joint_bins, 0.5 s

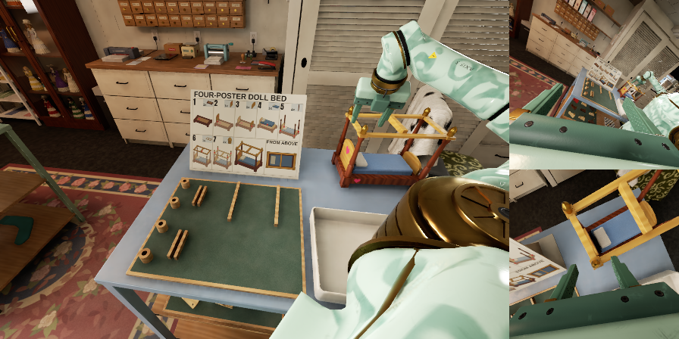R joints 101 114 -78 103 -143 113 16, 264 -691 262, 15 -35 -93, -92 -40 0, 60. L joints -3 51 55 111 -81 104 -55, 353 404 369, 49 -86 -14, -78 -51 36, 110. Torso joints 319. Base. Head -48 40. Camera 130 -64 544, 51 -57 -64, -74 -67 0

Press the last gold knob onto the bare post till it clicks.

85 86 193 121 104 178 128 140 127 127 128 128 128 128 127 255 129 128 128 128 128 128
